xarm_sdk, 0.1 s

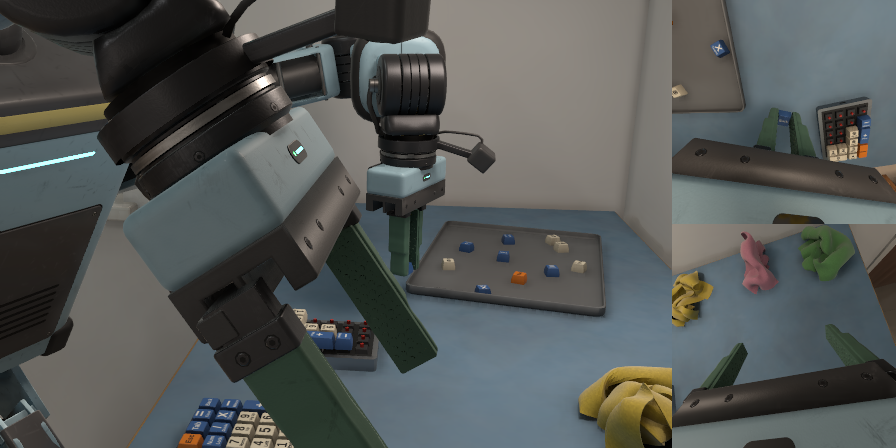R 690 -207 210, 52 22 -83, 39 -92 1, 110. L 443 306 71, 0 1 -100, -2 -100 -1, 17. Base. Camera 805 -443 363, -50 82 -28, 85 52 1
right.set_servo_cartesian([690.3, -207.2, 209.5, 179.6, -34.3, 23.1])
right.set_gripper_position(850)
left.set_servo_cartesian([443.3, 306.0, 70.8, -179.6, 0.0, -1.1])
left.set_gripper_position(133)
base.move(0.0, 0.0, 0.0)

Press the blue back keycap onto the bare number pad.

right.set_servo_cartesian([690.4, -207.4, 209.7, 179.6, -34.4, 23.1])
left.set_servo_cartesian([452.0, 241.8, 65.6, -180.2, -0.1, 11.6])
left.set_gripper_position(89)
base.move(-0.3, 0.0, 0.0)
